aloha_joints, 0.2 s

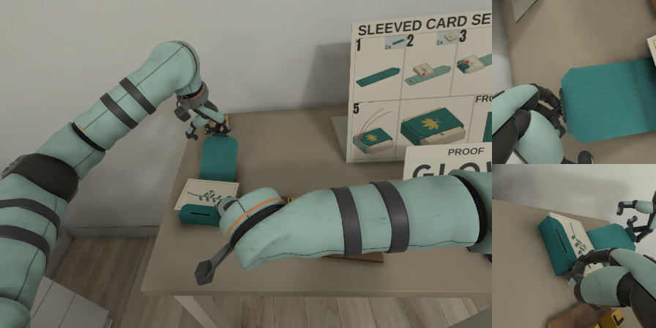R joints 105 18 -81 105 70 -81 99, 420 179 28, 4 5 -100, 72 69 6, 0, tips 28 66 80, 24 92 102, 5 34 54. L joints 71 62 -32 85 107 -114 21, 609 330 69, -17 40 -90, -69 61 40, 28, tips 13 -11 90, 13 -68 91, 5 -37 62. Torso joints 132. Base. Head 22 30. Camera 225 35 439, 63 32 -70, 36 -93 -10
[1.240, 1.084, -0.566, 1.482, 1.874, -1.987, 0.364, 0.35, 0.013, -0.011, 0.090, 0.013, -0.068, 0.091, 0.005, -0.037, 0.062, 1.837, 0.312, -1.422, 1.838, 1.220, -1.406, 1.728, 0.00, 0.028, 0.066, 0.080, 0.024, 0.092, 0.102, 0.005, 0.034, 0.054, 0.132, 0.000, 0.000, 0.000, 0.380, 0.520]

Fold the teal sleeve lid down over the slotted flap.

[1.252, 1.156, -0.572, 1.565, 2.005, -2.034, 0.448, 0.35, 0.012, -0.011, 0.090, 0.013, -0.068, 0.091, 0.005, -0.037, 0.062, 1.839, 0.306, -1.425, 1.835, 1.231, -1.411, 1.728, 0.00, 0.028, 0.065, 0.080, 0.024, 0.089, 0.103, 0.005, 0.033, 0.054, 0.132, 0.000, 0.000, 0.000, 0.381, 0.521]
